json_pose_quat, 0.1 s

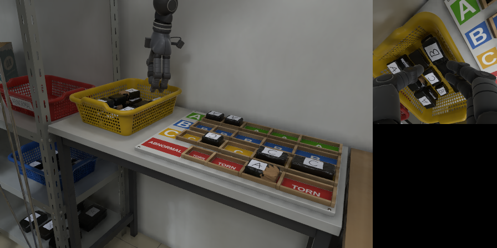R 626 -109 126, -1 15 -99, -52 -84 -12, 48, tips 0 -36 177, 15 34 178, -15 35 178. Base. Camera -123 -772 398, 76 52 -39, 59 -81 5
{"arm": {"position": [0.626, -0.109, 0.126], "rotation": [0.073, -0.959, 0.271, 0.026], "gripper": 0.048, "thumb": [0.000, -0.036, 0.177], "index": [0.015, 0.034, 0.178], "middle": [-0.015, 0.035, 0.178]}, "base": [0.000, 0.000, 0.000]}

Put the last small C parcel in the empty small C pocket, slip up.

{"arm": {"position": [0.612, -0.073, 0.125], "rotation": [0.091, -0.976, 0.195, 0.041], "middle": [-0.015, 0.034, 0.178]}}
